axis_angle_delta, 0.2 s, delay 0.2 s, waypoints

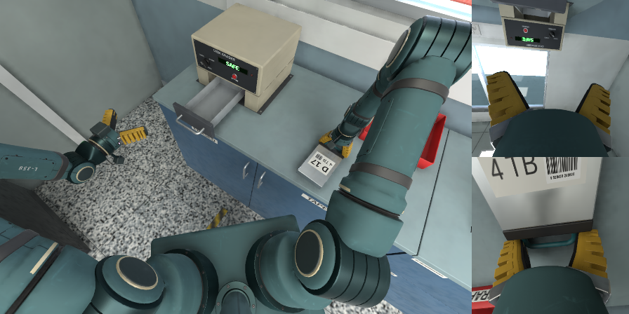R 437 -473 13, 0 0 -100, 77 64 0, 69. L 531 243 217, 77 -63 -7, 63 77 6, 87. Camera 73 -11 720, 48 -8 -87, -17 -99 0

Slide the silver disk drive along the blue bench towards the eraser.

right position: 3.1 2.9 -0.3; rotation: -0.01 0.01 1.00 17.7; gripper: 6.0
left position: 0.1 0.0 0.0; gripper: 8.7
